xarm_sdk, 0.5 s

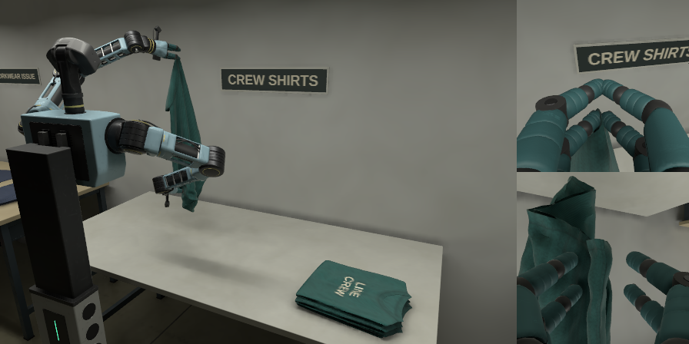R 484 -44 281, 82 41 -39, -44 90 0, 44, tips 19 -31 130, 19 30 131, -19 30 131, -19 -29 131. L 611 -40 880, 94 -25 -21, -26 -97 0, 0, tips 19 4 131, 19 -4 133, -19 -7 133, -19 5 132. Base. Camera -858 -1077 865, 87 38 -30, 40 -92 -2
right.set_servo_cartesian([484.0, -44.5, 281.1, 179.4, 66.8, -154.2])
right.set_gripper_position(335)
right.move_thumb(18.6, -30.7, 130.5)
right.move_index(18.6, 29.6, 130.5)
right.move_middle(-18.6, 29.5, 130.5)
right.move_ring(-18.6, -29.5, 130.5)
left.set_servo_cartesian([611.0, -39.9, 880.4, -179.3, -77.8, -15.8])
left.set_gripper_position(0)
left.move_thumb(18.6, 4.4, 131.0)
left.move_index(18.6, -4.5, 132.8)
left.move_middle(-18.6, -7.4, 133.3)
left.move_ring(-18.6, 4.8, 132.2)
base.move(0.0, 0.0, 0.0)

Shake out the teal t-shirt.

right.set_servo_cartesian([536.5, -18.9, 274.2, 179.7, 66.1, -154.4])
right.set_gripper_position(353)
right.move_thumb(18.6, -31.4, 130.6)
right.move_index(18.6, 31.4, 130.6)
right.move_middle(-18.6, 31.3, 130.6)
right.move_ring(-18.6, -31.3, 130.7)
left.set_servo_cartesian([610.7, -39.6, 880.8, -179.3, -77.8, -15.8])
left.move_thumb(18.6, -22.1, 112.9)
left.move_index(18.6, 36.5, 98.8)
left.move_middle(-18.6, 35.1, 98.5)
left.move_ring(-18.6, -35.7, 98.8)
base.move(-0.2, 0.0, 0.0)
